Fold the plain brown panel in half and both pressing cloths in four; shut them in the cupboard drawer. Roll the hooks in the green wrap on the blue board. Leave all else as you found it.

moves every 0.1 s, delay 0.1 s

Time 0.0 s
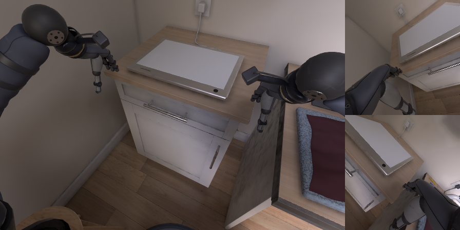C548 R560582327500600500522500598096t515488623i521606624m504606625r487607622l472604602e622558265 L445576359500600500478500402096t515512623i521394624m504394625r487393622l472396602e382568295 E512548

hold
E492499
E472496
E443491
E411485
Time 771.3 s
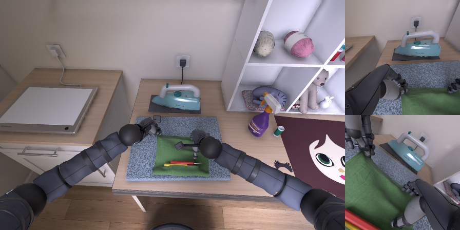C550 R523664340495600502500498600081t515499625i521593626m504598626r487594621l473591608e593612267 L483653353549587509528495404000t515459625i523448626m504452625r487453622l472451609e404611271 E500550

Rt501516500i500495500m500496500r500498500l499502499 L500501504
R501502504t501514499i500495500m500495500r500495500l499499500 L500501504e499497504
Rt501512499i500495500m500495500r500495500 L500501504
R501502504t500512498i500493499m500494499r500494500l499497500
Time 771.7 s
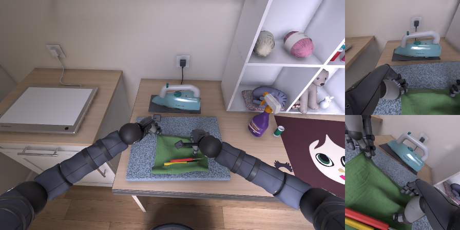C550 R523663341495600503500497600059t516514625i521585626m504592625r487591621l473589609e592612268 L482653354549587509528495404000t515459625i523448626m504452625r487453622l472451609e405610272 E500550

R501502504499500500500i500494499m500494500r500492500l499496500 L500500502
R501501504498500500500t500505499i500497499r500494500l500494500
R501500504t500496500i500502500r500498500l499502499
R500500503499500500500t499490501i500504500m500498500l499505498
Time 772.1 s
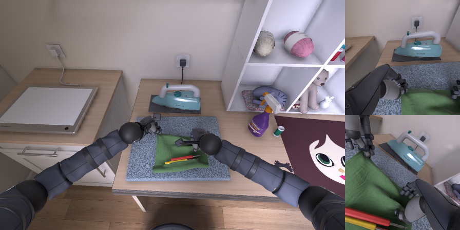C550 R523663342495600501500499600045t516522624i521579625m504585625r487583621l474579612e592612269 L482653355549587509528495404000t515459625i523448626m504452625r487453622l472451609e405610272 E500550

R500500503t499490501i500504500l499506498
R501500503t500496500i500499500m500496500r500498500l499502498
R501500504i500498500
R500500504t500502500i500499500m500500501r500494500l499500498
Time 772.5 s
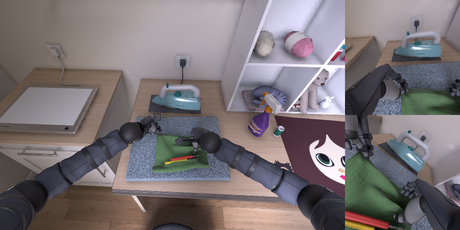C550 R524663343495600500500500600053t515513624i521582625m504581625r487582621l473582611e591611270 L482653355549587509528495404000t515459625i523448626m504452625r487453622l472451609e405610272 E500550

R500500503t500507500i500497500m500499500r500494500l499496499
R500500502499500500500t500503500i500497500m500497500r500497500l500498500
R500500503t500504500m500498500r500497500l500495500
R500500503t500510499i500494500m500496500r500496500l500495500
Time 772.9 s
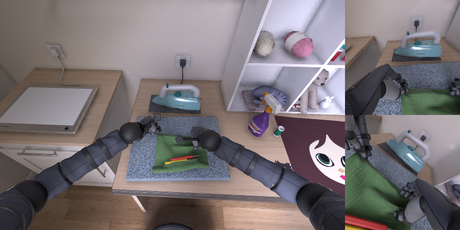C550 R524663345495600500500500600046t515517624i521578625m504578625r487577621l472580609e591611270 L482653355549587509528495404000t515459625i523448626m504452625r487453622l472451609e405610272 E500550

R500500503t501517497i500491499m500495499
R500500503t501516496i500490498m500494499r500496500l500496500
R500500503t501512497i500491498m500493499r500495500l500495500
R500500503t500508498i500494499m500494499r500494500l500495500
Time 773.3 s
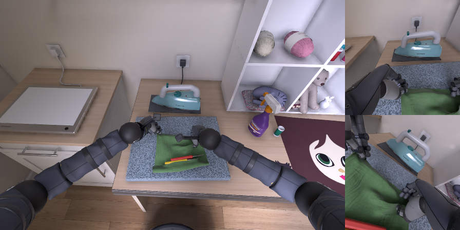C550 R524664346495600499500501600022t516533621i521568624m504572624r487572621l472574609e590611271 L482653355549587509528495404000t515459625i523448626m504452625r487453622l472451609e405610272 E500550

R500500503i500496500m500496500l500495500
R500500503t500504499i500497500m500496500r500496500l500496500
R500500503t500504500i500497500m500497500r500497500l500496500
Rt500504500i500497500m500497500r500497500l500497500
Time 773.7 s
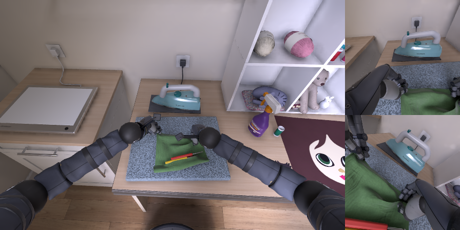C550 R524664347495600499500501600010t516539620i521563624m504566624r487566621l472568609e590611272 L482653355549587509528495404000t515459625i523448626m504452625r487453622l472451609e405610272 E500550

R501499501t500504500i500497500m500497500r500497500l500497500
Ri500497500m500497500r500496500l500497500
Rt499499501i500499500r500496500l500497500
Rt499496502i500501501m500499501r500496500l500497500
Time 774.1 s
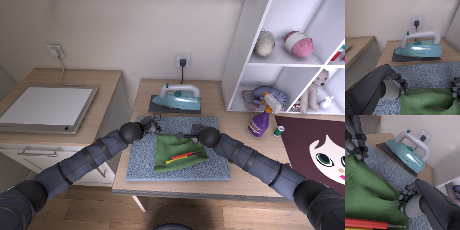C550 R524663348495600499500501600003t517542621i521559624m504562624r487562621l472564609e590611272 L482653355549587509528495404000t515459625i523448626m504452625r487453622l472451609e405610272 E500550

Rt499495502l500497500
Rt499495502i500502501r500498500
Rm500499500r500498500l500498500
Rl500498500
Rt500498500
Rr500499500
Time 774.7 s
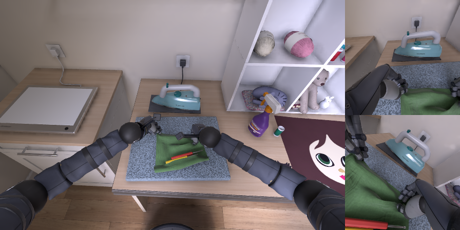C550 R524663348495600499500501600010t515536623i521561625m504561625r487557621l473559609e590611272 L482653355549587509528495404000t515459625i523448626m504452625r487453622l472451609e405610272 E500550

R500499501
R500495502t500496501i500502501m500502501r500504501l500504500
R500491504501500500500t500491501i500506501m500506501r500510500l500508500
R500489504t500490501i500508500m500508500l500509500e502495506
R499490504501498500500i500505500m500506500r500509500l500509500
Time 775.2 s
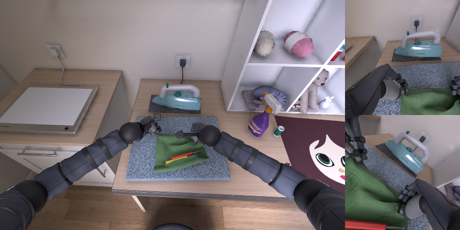C550 R524661349495600500500500600017t515531624i521564626m504563625r487561622l473563609e590610273 L482653355549587509528495404000t515459625i523448626m504452625r487453622l472451609e405610272 E500550

R499493504501491500500t500494500i500506500m500506500r500508500l500509500 L501501500500501501500
R498495505501485501500t500495500r500507500l500507500 L501502501
R499496505501484501500t500494500i500506500m500506500r500506500l500507500 L501503501500501501500
R498496505501483501500t500495500r500505500 L502503501500500502500
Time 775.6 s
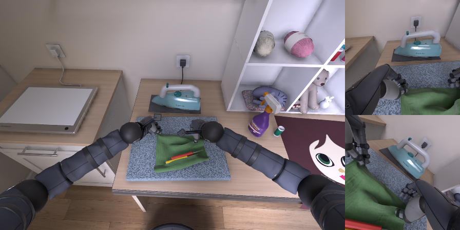C550 R523658350494600501488499599034t515522624i521571626m504572625r487572622l473574609e593607275 L483653355549587509527495404000t515459625i523448626m504452625r487453622l472451609e405610273 E500550

R498496505501483501500t500494500i500505500m500505500r500505500l500505500 L502503501500500502500
R498496505501483501500t500495500i500505500m500505500r500505500l500504500 L501502501
R498496505501483501500t500495500i500506500m500505500r500505500l500505500 L501502502501501501500
R498496505501483501500t500495500i500505500m500505500r500505500l500505500 L501502502501501502500
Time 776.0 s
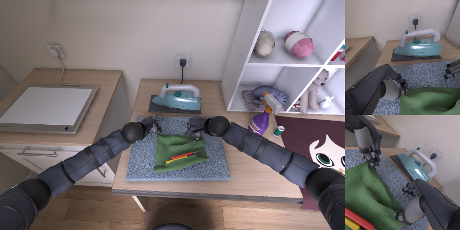C550 R522656353493600501464497593046t515516624i521577626m504578625r487578622l473580609e596602278 L483655355547588509527495404000t515459625i523448626m504452625r487453622l472451609e406610273 E500550

R498496505501483502500t500495500i500505500m500505500r500505500l500505500 L501503501
R498497504501484502500t500495500i500505500m500505500r500505500l500504500 L501503501500500501500
R498499502502485501500t500495500i500505500m500505500r500505500l500504500 L501503501500500501500
R497501501502485501500t500495500i500505500m500505500r500505500l501501500e503489508 L501502501
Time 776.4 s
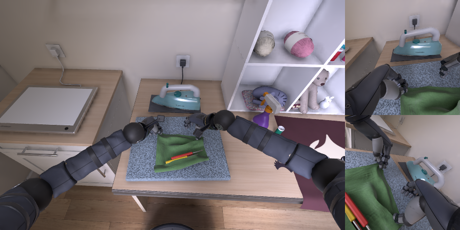C550 R521655355491600500440494580060t515509624i521585626m504585625r487585622l473588609e599596282 L483656356545589509526497403000t515459625i523448626m504452625r487453622l472451609e407610274 E500550

R497502501501485502500t500495500i500505500m500505500r500505500l500504499 L501502500500501501500
R497501501501485502500t500494500i500505500m500505500r500505500l500505498 L501501500501501501500
R497501500501485501500t500495500i500504500m500505500r500504500l499506498 L501501501
R497501501502485501500t500494500i500505500m500505500r500505500l500505498 L501502500501500501500
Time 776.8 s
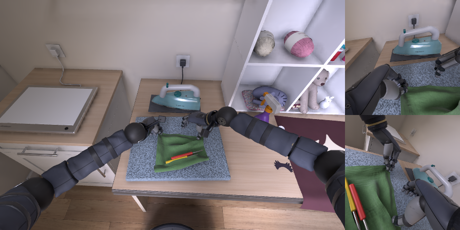C550 R520655355489599500426492566071t515504624i521591626m504590625r487591622l473592608e599593285 L484657356544590509525498403000t515459625i523448626m504452625r487453622l472451609e408610274 E500550

R497502501502486502500i500504500m500504500r500505500 L501502500
R497502501501486502500t500494500i500506500m500506500r500506500l500505498 L501503500500500501500
R497502501501485501500 L501502501500501501500
R497501501502485501500t500494500i500505500m500506500r500505500l499505498 L501502501
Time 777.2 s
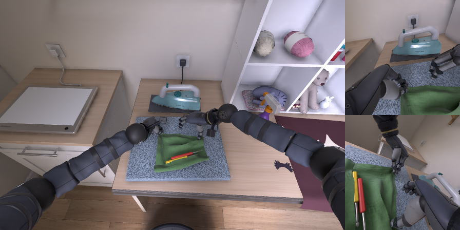C550 R519656356487599500414489549084t515497624i521597626m504596625r487597622l473597606e597593287 L484658356543590510525499403000t515459625i523448626m504452625r487453622l472451609e409611274 E500550

R498502500502485501500i500503500 L501502501501500501500
R498501500501487502500 L501502500501500501500
R499501500501493501500
hold
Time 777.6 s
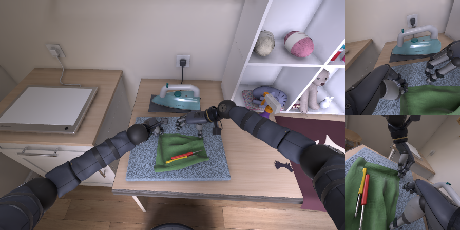C550 R518657356484599499405485528095t515491624i521602625m504602625r487602622l472602604e592594289 L485659357541590510524500403000t515459625i523448626m504452625r487453622l472451609e409611274 E500550

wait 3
L500499500
R500499500
Re503502502 Le498504503
Re505505503 Le496509504
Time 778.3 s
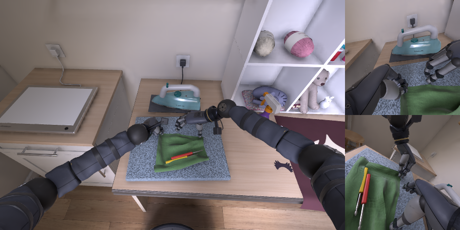C550 R518657356485599499405485528096t515491624i521602626m504602625r487602622l472602604e592594289 L485659357541590510524500403000t515459625i523448626m504452625r487453622l472451609e409611274 E500550

Re506509503 Le496512504
Re506510502 L500498501e496513505
Re506511502 Le497514505
Re506511503 Le497514505
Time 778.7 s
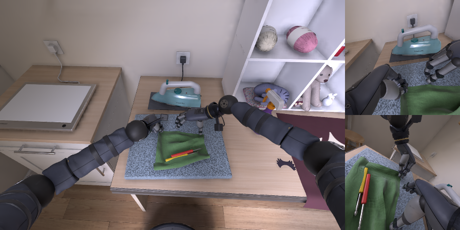C550 R518650356485599499405486528096t515491624i521602626m504602625r487602622l472602604e594591290 L485652357541590510524500403000t515459625i523448626m504452625r487453622l472451609e408609276 E500550

Re505510502 Le497514505
Re504510502 L500500500e498512504
R500500500e503508502 Le498510504
Re502506502 L500500500e499508503
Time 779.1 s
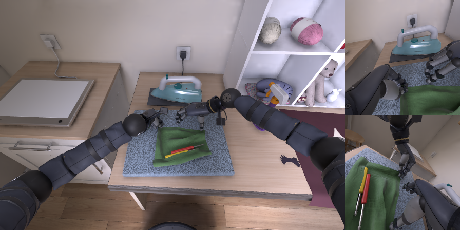C550 R518642356485599499405486528096t515491624i521602626m504602625r487602622l472602604e597588291 L485644357541591510524500403000t515459625i523448626m504452625r487453622l472451609e407607278 E500550

Le500505502
L500500500
hold
hold
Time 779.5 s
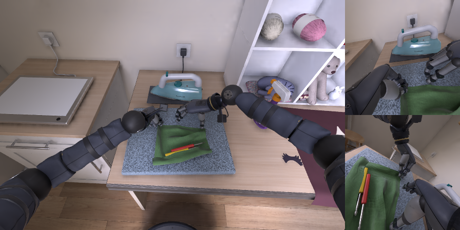C550 R518639356485599499405485528096t515491624i521602626m504602625r487602622l472602604e598586291 L485641357541590510524500403000t515459625i523448626m504452625r487453622l472451609e406606279 E500550

hold
hold
R500504501499501499500
R501508501499502497500t500501501i500501500
R501510501499503496500i500499500m500499500
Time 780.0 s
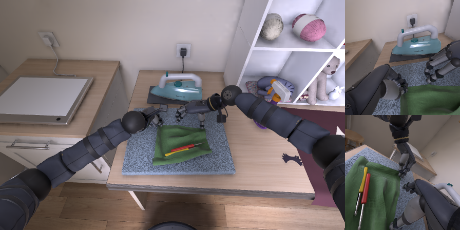C550 R518640356486599498405487529096t515491624i521602625m504602625r487602622l472602604e597586291 L485641357541590510524500403000t515459625i523448626m504452625r487453622l472451609e406606279 E500550

R502510502499503497500
R502509502499503497500t500505502i500501500l500499500
R502509502499503497500t500501500i500503499l501500500
R501505501500502498500t500503501i500504499m500499500l500500501
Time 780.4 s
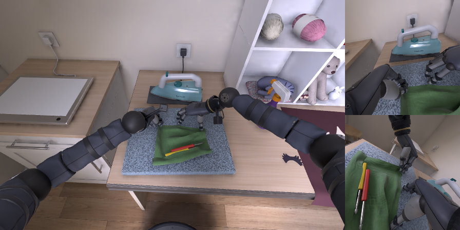C550 R519645357491600497406492533090t515495625i521599626m504601625r487602622l472601604e596587292 L485641357541590510524500403000t515459625i523448626m504452625r487453622l472451609e406606279 E500550

Rt500507501i499500500m500497500r500495500l500496502
Rt500498499i500503499m500500499r501500500l500499501
Rt500496499i500501499m500501500
Rt500494499r500502500
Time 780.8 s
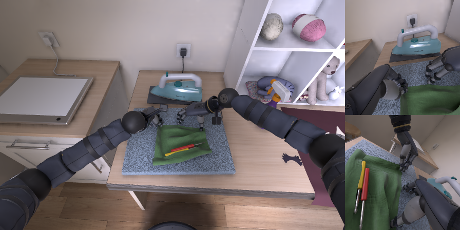C550 R519645357492600498406493534089t515496625i521600626m504600625r488601622l473598606e596587292 L485641357541590510524500403000t515459625i523448626m504452625r487453622l472451609e406606279 E500550

R501501503500504500500i500503499 L500500501
R505501508500510500500t500497499i501505498 L500500502
R508501511500515501500 L500500502501500501500
R509501513500517501500 L501500502
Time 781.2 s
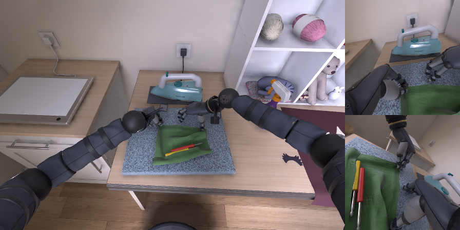C550 R520645359492600498410494543094t516491624i521598626m504601625r487602622l472599605e596586292 L485641357541590511524500403000t515459625i523448626m504452625r487453622l472451609e406606279 E500550

R508500513500517500500t499500500 L501501503501500500500
R507500513501517500500t498501500 L500501503501500500500
R507500513501517500500 L500501503
R507500513500517500500t498502501 L500500502501500500500
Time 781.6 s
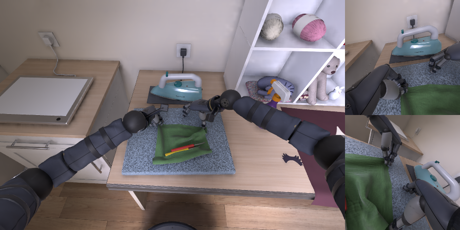C550 R523646365491600501424493565095t516490624i521598627m504601625r487602622l472599605e598586291 L485642358541591512524502403000t515459625i523448626m504452625r487453622l472451609e407606279 E500550

R508500513500517500500 L500500502
R508501513501516501500t498502501 L500501503501500501500
R508501511501516500500e500501499 L501500503
R510501509500516500500t499503501 L503500503501500500500
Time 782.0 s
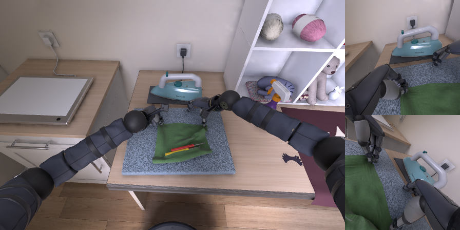C550 R527645370491600503442492581094t515490624i521598627m504601625r487602622l472599605e598587291 L485642360540591513524503403000t515459625i523448626m504452625r487453622l472451609e407606280 E500550

R511501507500516500500 L503500503
R512501506500516500500t499503501 L504501502
R512501506501516500500 L504500502
R512501507501516500500 L503500503
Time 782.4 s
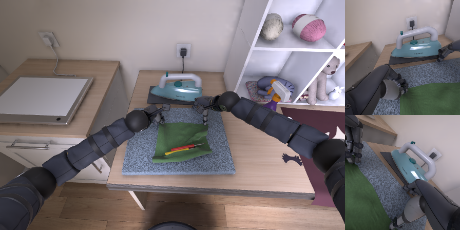C550 R532645374492600504463493593092t515492624i521598627m504601625r487602622l472600605e598588290 L486642361540591514524504403000t515459625i523448626m504452625r487453622l472451609e409607280 E500550

R511501507500516500500 L503500503501500500500
R511501507500516500500 L504500503
R511501506500516500500t498503501 L504500502
R511501506500516499500 L503500503
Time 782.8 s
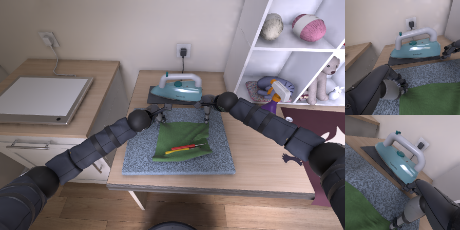C550 R536645376493600506487493599093t515492624i521598627m504601625r487602622l472600605e597591289 L488642362540590514524505403000t515459625i523448626m504452625r487453622l472451609e410607281 E500550

R512501506500515499500 L503500503
R512501507501515500500t498503500 L503500503
R509501506501512500500 L503500502501500501500
hold
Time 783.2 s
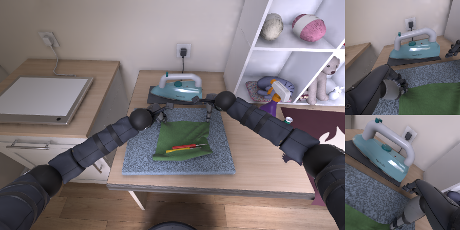C550 R541645379495600508509493599093t515492624i521598627m504601625r487602622l472600605e594593289 L489642363540590515524505403000t515459625i523448626m504452625r487453622l472451609e412607282 E500550

L500500500500500500500
R500501500500500500500 L500500500
hold
hold
R501497499500501500500t499502501
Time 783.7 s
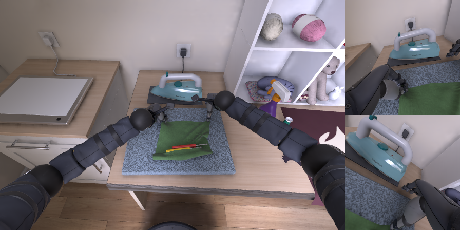C550 R542645379495600508512493599092t514492624i521598627m504601625r487602622l472600605e593594289 L489642363540590515524505403000t515459625i523448626m504452625r487453622l472451609e412607282 E500550

R502493497500502500500e504495501
R500494493500502500500t500500501
R497498489499502500500t501499500
R495501486499502500500
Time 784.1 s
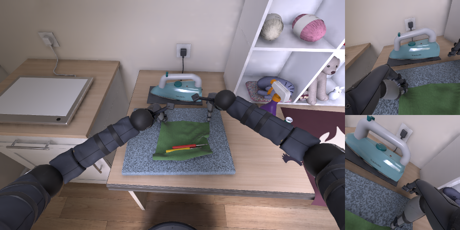C550 R542644378495600507515493599091t513494625i521598626m504601625r487602622l472600605e594592289 L489642363540591515524505403000t515459625i523448626m504452625r487453622l472451609e412607282 E500550

R496501487499502500500t501499500
R498503490499502500500
R500504495499503500500
R501505499499503500500
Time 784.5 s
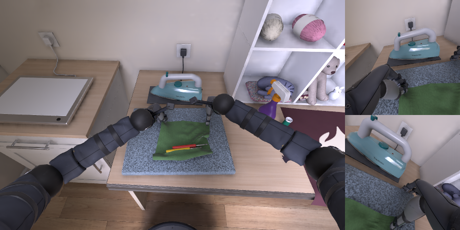C550 R541644373496600506518495598092t515493624i521598626m504601625r487602622l472600605e595594287 L489642363540591515524505403000t515459625i523448626m504452625r487453622l472451609e412607282 E500550

R501506500499502500500
R501504502499501500500 L500500502501500500500
R502503504499501500500 L501500504502500501500
R504503506 L502500505502500501500
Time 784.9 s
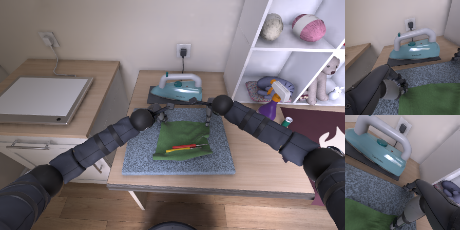C550 R541646373496600505521496598093t515491624i521598626m504601625r487602622l472600605e594595287 L489642363540590515524506403000t515459625i523448626m504452625r487453622l472451609e412607282 E500550

R505502507500501500500 L502500506502500500500
R504502507500501500500t500505501 L502501506502500500500
R504502507500501500500 L502500506503500501500
R504502507500501500500t500506502 L502500505
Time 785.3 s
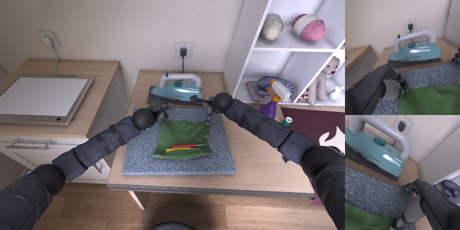C550 R542646375495600504522498597096t515489623i521598626m504601625r487602622l472600605e593594289 L490642366539590518524509403000t515459625i523448626m504452625r487453622l472451609e414607283 E500550

R504502507499501500500t500506502 L502501505502500501500
R504502507499501500500 L502501506502500500500
R504502508 L502501506503500500500
R503502508500500500500t499506502i500504499 L501500506
